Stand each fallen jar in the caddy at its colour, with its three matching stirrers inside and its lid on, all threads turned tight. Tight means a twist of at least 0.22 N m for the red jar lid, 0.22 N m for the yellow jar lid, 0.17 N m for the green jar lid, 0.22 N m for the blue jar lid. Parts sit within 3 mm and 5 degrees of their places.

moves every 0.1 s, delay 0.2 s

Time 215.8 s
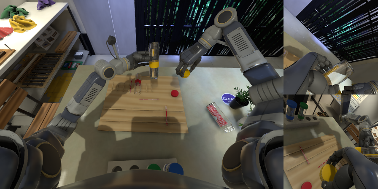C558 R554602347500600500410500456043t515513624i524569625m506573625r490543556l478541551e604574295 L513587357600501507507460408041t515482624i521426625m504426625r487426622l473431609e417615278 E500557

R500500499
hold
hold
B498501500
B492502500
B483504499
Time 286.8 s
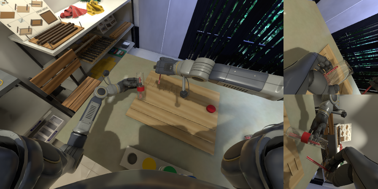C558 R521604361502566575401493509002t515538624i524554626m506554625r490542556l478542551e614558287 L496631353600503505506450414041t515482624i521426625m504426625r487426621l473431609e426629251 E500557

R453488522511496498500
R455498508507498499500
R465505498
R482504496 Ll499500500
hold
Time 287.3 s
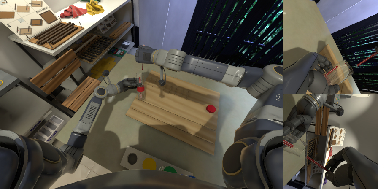C558 R497598370499553585400495502002t515538624i524554626m506554625r490542556l478542551e597569302 L496631353600503505506450414041t515482624i521426625m504426625r487426621l473431609e427629251 E500557

hold
hold
hold
hold
R500500499
hold
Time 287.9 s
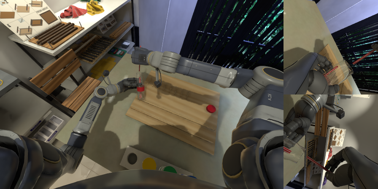C558 R496599370499552585400495502002t515538624i524554626m506554625r490542556l478542551e596570303 L496631353600503505506450414041t515482624i521426625m504426625r487426621l472431609e427629251 E500557

R500500499 Lt500461486l501500500
hold
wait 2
Re499507499
Re498522496
Re494533494
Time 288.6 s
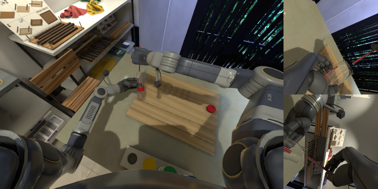C558 R496599370499552585400495501002t515538624i524554626m506554625r490542556l478542551e596572303 L496631353600503505506450414041t514482624i521426625m504426625r487426621l473431609e427629251 E500557

Re491537493
Re488537492
Re486536491
Re483535490
Rt501510497i498493497m500494497r500501499e480534489
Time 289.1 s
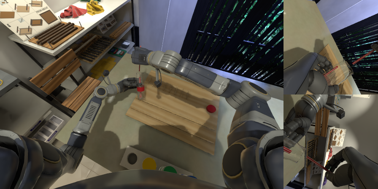C558 R496599370499552585400495501002t515538624i524554626m506554625r490542556l478542551e591591298 L496631353600503505506450414041t514482624i521426625m504426625r487426621l473431609e426629251 E500557

R500506496t500506498i499496498m500496498r500501500e482532487
R502521490t500501500i500499500m500499500r500499500e491529480
R503531485t500499500i500502500m500501500r500499500 Ll499500500
R502529483t500498500i500503500m500503500
R500520485t500497500i500504500m500504500
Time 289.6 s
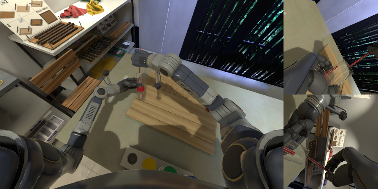C558 R496605368499552585400495501003t515536624i524555626m506555625r490542556l478542551e585608288 L496631353600503505506450414041t514482624i521426625m504426625r487426621l473431609e427629251 E500557

R499510492t500494500i500509500m500507500r500500502l500499501
R499501499t500486500i500515500m500514500r500499504
R500490505t500479500i500521500m500520500r499501505l501498505
R509484508t500474500i500525500m500522501r500499506l501499504
R529485506499500500500t500482500m500519500r500500504l501498504
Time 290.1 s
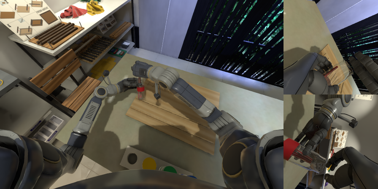C558 R496612364499552585400495501025t515527624i524567626m506566625r490541559l478541552e585611285 L496631353600503505506450414041t514482624i521426625m504426625r487426621l472430609e426629251 E500557

R548491501497500500500l501499503 L502496499
R558499493493499500500r500500502 L505489499
R560506486489499499500r500500502l500500502 L508481500501500500500
R558511480485499499500 L509476501502500500500t502461486l501501500
R556514477483499499500r500499501l500500501 L509474502502500500500
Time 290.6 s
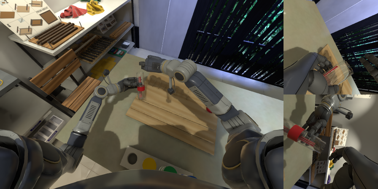C558 R518608364498558581400496501068t515505624i524588626m506588625r490541564l479539558e601605276 L497628353600503505506450414041t514482624i521426625m504426625r487426621l472430609e425628253 E500557

R556515476483499499500r500499501l500501501 L510473502502500499500
R556516477483500499500 L510471501502500499500
R556516477482500499500e516489477 L510471501
R556516477482499499500e514488481 L510472502502500500500
R556516477482499500500e512488484 L510472502
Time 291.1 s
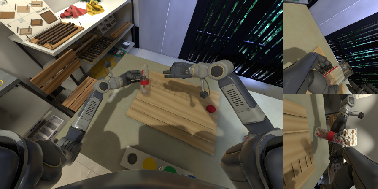C558 R549617352499580560400498501069t515505624i524589626m506588625r490540566l479539559e613600260 L502614355600502506506453412041t514482624i521426625m504426625r487426621l473431609e422626261 E500557

R556516477482499500500e511487488 L510472502502500499500
R556516477483499499500e510486492 L510474501502500499500
R556516477483499498500e509485496 L509476501
R556517477482500498500e508484500 L508477500501500500500
R555518477482500499500e507484505 L506479500502500500500
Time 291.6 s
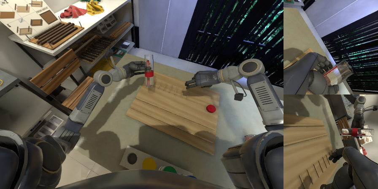C558 R577625340498594535400498499069t515505624i524589626m506588625r490540566l479539559e617595253 L508600356600501505506456410041t514482624i521426625m504426625r487426621l473431609e420622269 E500557

R554520478483499499500e506485509 L505482501t503461486l499500500
R548525480485499499500e503490512 L505484501501500499500
R532536486490499499500e498500513 L504486500
R517542492494500499500e494508511 L503489499
R506539496e493511509 L501494499501500500500
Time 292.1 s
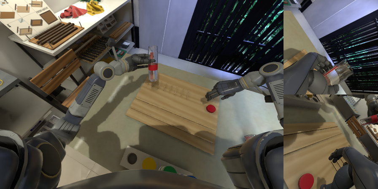C558 R607637328499600505400499499069t515505624i524589626m506588625r490540566l479539559e620588255 L512590357600501506506458410041t515482624i521426625m504426625r487426621l472431609e419618277 E500557

R501528498e494510506
R499514499e497504504
hold
R499499499
hold
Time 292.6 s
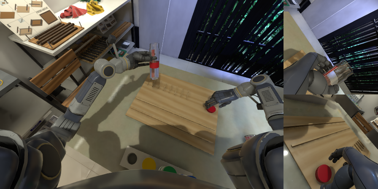C558 R612654326500600500400500499069t515505624i524589626m506588625r490540566l479539559e618592259 L513587357600501506506459409041t515482624i521426625m504426625r487426621l472430609e420617278 E500557

hold
Ll501501500
hold
R498498499
hold
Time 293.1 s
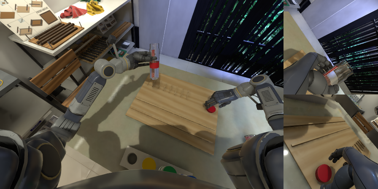C558 R612654326500600500400500499069t515505624i524589626m506588625r490540566l479539559e618592259 L513587358600501506506459409041t515482624i521426625m504426625r487426621l472431609e420617278 E500557

hold
R499509499t500502500i500499500m500497500
R498519499t500505500i500496500m500495500
R498518499m500495500
R499511500t500504500i500496500m500495500
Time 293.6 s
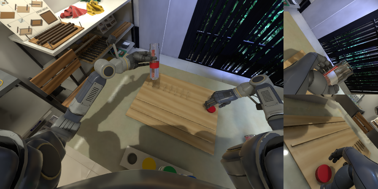C558 R612656326500600500400500499068t515505624i524588626m506588625r490540566l479539559e617593259 L513587358600501506506459409041t515482624i521426625m504426625r487426621l473431609e420617278 E500557

R499504499t500504500i500496500m500495500
Rt500504500i500496500m500495500
R499499499t500504500i500496500m500495500
Rt500504500i500496500m500495500
Rt500504500i500495500m500495500
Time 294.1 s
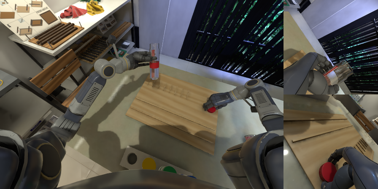C558 R611662326500600500400500499053t515512624i524582626m506579625r490540566l479539559e616595260 L513587358600501506506459409041t515482624i521426625m504426625r487426621l473431609e420617278 E500557

Rt500499500i500495500m500499500
Ri500494500
Ri500494500
Rt501508499i500497499m500496499
Rt502524496i499491498m500489497r500501498l500500498
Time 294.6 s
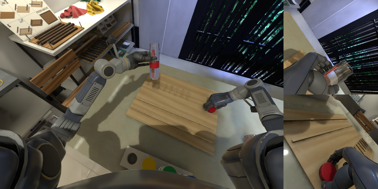C558 R611662326500600500400500499049t515512625i524575626m506576626r490540566l479539559e616595260 L513587358600501506506459409041t515482624i521426625m504426625r487426621l473431609e420617278 E500557

Rt503538490i498485496m500483494r500500497
Rt503539489i498482496m499482494l501500497
R499495499t503539488i498479494m499480493r500500497
R496475500500499500500r500500497l501501498
R492454502500498500500l501500498e510484497 L498500499
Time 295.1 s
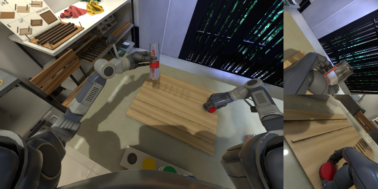C558 R611662326500600500400500499044t515516624i524574625m506575625r490540563l479539557e616595260 L513587358600501506506459409041t515482624i521426625m504426625r487426621l473431609e420617278 E500557

R481446506500496500500i497480495r500500497l500500498e510481502
R469448510500493500500e506483510
R458454514500491500500r500501497l500500498e502485519
R452460517500490500500e498486526
R449462518500489500500r500501498l500501498e495486532
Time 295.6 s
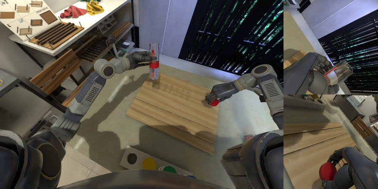C558 R601637330501600500400501490043t515516624i524574625m505574625r490540559l479540554e620586262 L513587358600501506505459409041t515482624i521426625m504426625r487426621l473431609e419617278 E500557

R449463517499489500500t503536490i498481496m501482495r499501498e492485536
R449464517500489501500t502530493i498484497m501485496e489484538
R449464517500489501500t502528493i498485497m501486496r499501499l500501499e485482539
R452465516500490500500r500501499e482482539 L498499499
R456469515500491500500r500502499e480482536
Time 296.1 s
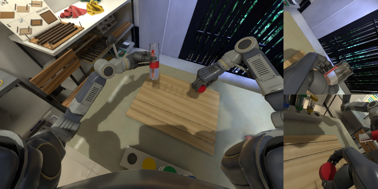C558 R574617339500600500405500470044t515516624i524574626m506574625r490542557l478541552e615577281 L513587358600501506506459409041t515482624i521426625m504426625r487426621l473431609e420616278 E500557

R464474512500492501500
R473480509500494501500
R485489504
hold
hold
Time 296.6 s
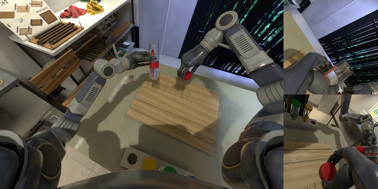C558 R554603346500600499410500456044t515516624i524574626m506575625r490543556l478542551e606570295 L513587358600501506506459409041t515482624i521426625m504426625r487426621l473431609e420617278 E500557

hold
L499499499499499500500
L499499499
L500499499500500500500 B498501499
B493505495
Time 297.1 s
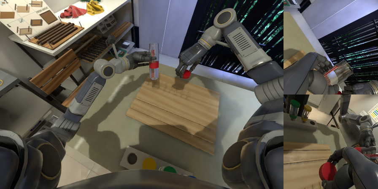C558 R554603346500600499410500456044t515516624i524574626m506575625r490543556l478542551e606570295 L512587358600501506506458409041t515482624i521426625m504426625r487426621l473431609e420617278 E500557

B486510491
B478515486
B471519481
B464524477
B459528473
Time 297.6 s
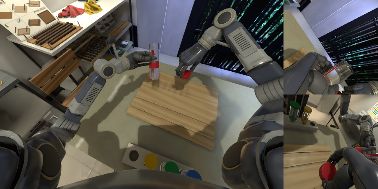C558 R554603345500600499410499456044t515516624i524574626m506575625r490543556l478542551e605570290 L512587357600501506506458409041t515482624i521426625m504426625r487426621l473431609e418617276 E500557

B454532470
B451535467
B448537465
L498499498 B446538464
B444539463
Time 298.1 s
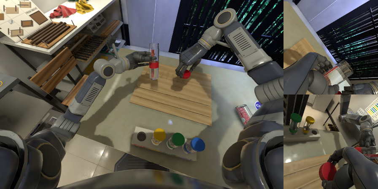C558 R554603346500600499410500456044t515516624i524574626m506575625r490543556l478542551e605570290 L512587357600501506506458409041t515482624i521426625m504426625r487426621l473431609e418617276 E500557

B444539463
B445538463
B447537465
B450535467
B454532469
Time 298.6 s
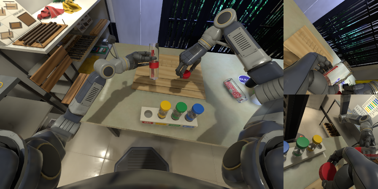C557 R554603346500600500410500456044t515516624i524574626m506575625r490543556l478542551e605570291 L513587358600501506506458409041t515482624i521426625m504426625r487426621l473431609e418617277 E500557

B459529472
Lm501514495r501504500l499500500 B464525476
B470520481
B477515485
B484511489
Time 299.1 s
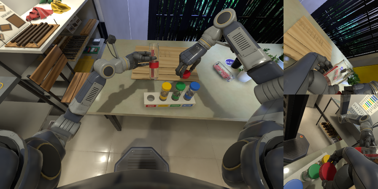C557 R554603347500600500410500456044t515516624i524574626m506575625r490543556l478542551e606570293 L513587358600501506506458409041t515482624i521426625m504426625r488426622l472431609e420617278 E500557

B492506494
hold
hold
hold
hold
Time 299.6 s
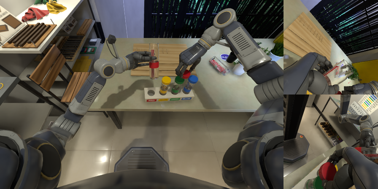C558 R554603347500600499410500456044t515516624i524574626m506575625r490543556l478542551e606570295 L513587358600501506506458409041t515482624i521426625m504426625r488425622l472431609e420617279 E500557

Lr500505499l501501500
hold
hold
hold
hold
